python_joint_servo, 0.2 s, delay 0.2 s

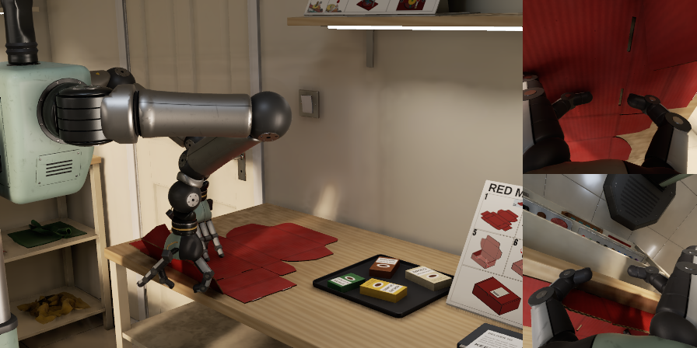R joints 90 37 -124 129 -59 -19 54, 321 -156 22, -4 6 -100, -53 84 7, 48, tips 0 -34 129, 23 101 131, 0 32 131, -23 102 129. L joints 91 9 -123 82 -67 3 71, 532 98 17, 0 17 -99, 5 98 17, 47, tips 0 33 129, 23 -101 130, 0 -31 130, -23 -103 129. Torso joints 846. Base. Camera -553 -1476 685, 63 74 -24, 75 -66 -3
right.servo_j([1.565, 0.642, -2.173, 2.259, -1.025, -0.330, 0.939])
right.gripper.move(0.048)
right.move_thumb(0.000, -0.034, 0.129)
right.move_index(0.023, 0.101, 0.131)
right.move_middle(0.000, 0.032, 0.131)
right.move_ring(-0.023, 0.102, 0.129)
left.servo_j([1.593, 0.149, -2.145, 1.429, -1.167, 0.049, 1.238])
left.gripper.move(0.047)
left.move_thumb(0.000, 0.033, 0.129)
left.move_index(0.023, -0.101, 0.130)
left.move_middle(0.000, -0.031, 0.130)
left.move_ring(-0.023, -0.103, 0.129)
torso.move(0.846)
base.move(0.000, 0.000, 0.000)

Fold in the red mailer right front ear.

right.servo_j([1.574, 0.641, -2.176, 2.194, -1.005, -0.287, 0.872])
right.move_index(0.023, 0.104, 0.127)
right.move_ring(-0.023, 0.103, 0.129)
left.servo_j([1.586, 0.121, -2.157, 1.405, -1.185, 0.048, 1.246])
left.gripper.move(0.048)
left.move_thumb(0.000, 0.033, 0.130)
left.move_ring(-0.023, -0.104, 0.127)
